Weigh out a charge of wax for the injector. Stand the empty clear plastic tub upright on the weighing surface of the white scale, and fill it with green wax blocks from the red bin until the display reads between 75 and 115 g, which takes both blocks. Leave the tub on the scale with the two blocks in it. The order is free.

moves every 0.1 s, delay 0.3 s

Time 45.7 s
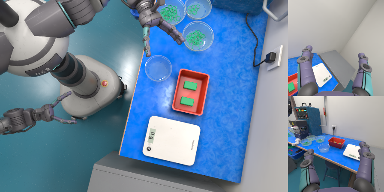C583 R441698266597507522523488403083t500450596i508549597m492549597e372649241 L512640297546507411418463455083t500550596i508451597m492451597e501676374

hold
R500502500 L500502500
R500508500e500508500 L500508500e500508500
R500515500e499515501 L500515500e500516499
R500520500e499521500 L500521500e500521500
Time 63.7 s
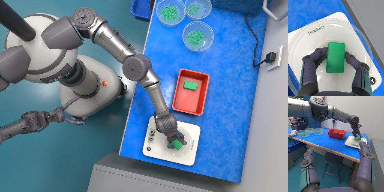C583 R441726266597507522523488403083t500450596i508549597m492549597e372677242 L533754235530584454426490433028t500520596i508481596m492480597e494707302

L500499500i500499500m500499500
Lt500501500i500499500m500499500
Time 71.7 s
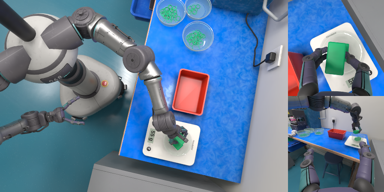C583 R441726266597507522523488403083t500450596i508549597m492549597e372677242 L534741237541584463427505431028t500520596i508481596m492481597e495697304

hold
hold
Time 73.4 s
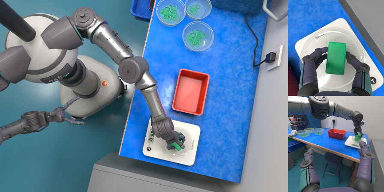C583 R441726266597507522523488403083t500450596i508549597m492549597e372677242 L534749235540584462426505433031t500522596i508480597m492480597e492704299

L499485501t500508500i500492500m500492500
L497475504499500499500t500510500i500489500m500489500
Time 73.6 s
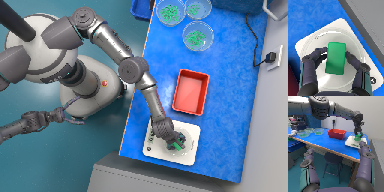C583 R441726266597507522523488403083t500450596i508549597m492549597e372677242 L534749235540584462426505433032t500522596i508479597m492479597e492704299

L495468507497500498500t500511500i500488500m500488500
L490469513495498496500t500512500i500488500m500488500
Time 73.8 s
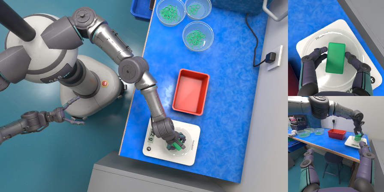C583 R441726266597507522523488403083t500450596i508549597m492549597e372677242 L534747235540584462426505433036t500524596i508477597m492477597e492702300

L485474520493497495500t500512500i500488500m500488500
L481477524491497494500t500511500i500488500m500488499
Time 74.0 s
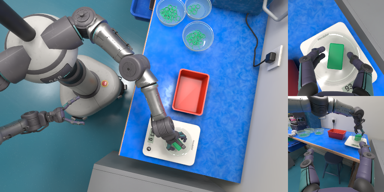C583 R441726266597507522523488403083t500450596i508549597m492549597e372677242 L533741236541583461426505433048t500530596i508471597m492471597e494695304

L478479527490497494500t500510500i500489500m500489499
L479482525491498495500
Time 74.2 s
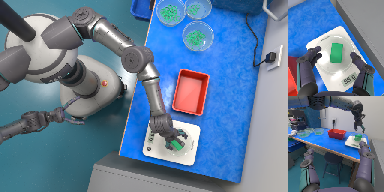C583 R441726266597507522523488403083t500450596i508549597m492549597e372677242 L531734239544580459427505431063t500537596i508464597m492464597e497687311

L484487519493498496500t500504500m500496500
L490493511496498497500
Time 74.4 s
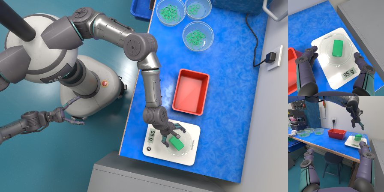C583 R441726266597507522523488403083t500450596i508549597m492549597e372677242 L527729244549574454429503430077t500544596i508456597m492456597e498680319

L495497505498499499500
hold
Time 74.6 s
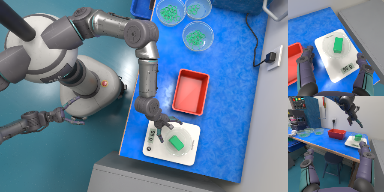C583 R441726266597507522523488403083t500450596i508549597m492549597e372677242 L522725250552569450430501428083t500549596i508451597m492451596e498676324

hold
hold
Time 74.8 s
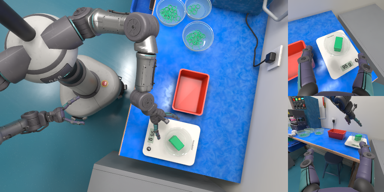C583 R441726266597507522523488403083t500450596i508549597m492549597e372677242 L521724251554567449431501427083t500550596i508451597m492450597e498676326

hold
hold
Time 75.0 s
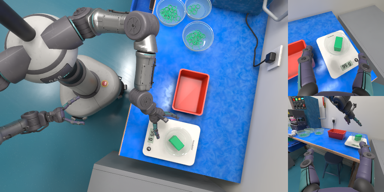C583 R441726266597507522523488403083t500450596i508549597m492549597e372677242 L521724252554566449431500427083t500550596i508451597m492451597e498676326

hold
L500500500
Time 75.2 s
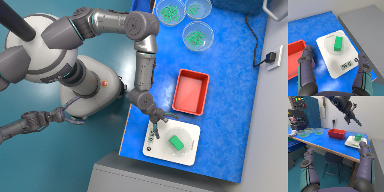C583 R441726266597507522523488403083t500450596i508549597m492549597e372677242 L521724252554567449431500427083t500550596i508451597m492451597e498676326

hold
hold
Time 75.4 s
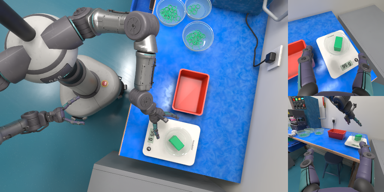C583 R441726266597507522523488403083t500450596i508549597m492549597e372677242 L521724252554567449431500427083t500550596i508451597m492451597e498676326

hold
hold
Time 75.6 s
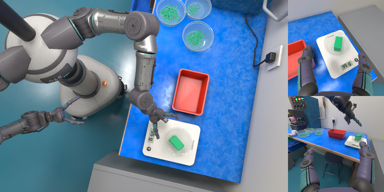C583 R441726266597507522523488403083t500450596i508549597m492549597e372677242 L521724251554567449431500427083t500550596i508451597m492451597e498676325

hold
hold
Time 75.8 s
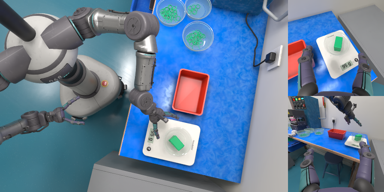C583 R441726266597507522523488403083t500450596i508549597m492549597e372677242 L521724251554567449431500427083t500550596i508451597m492451597e498676325

hold
hold
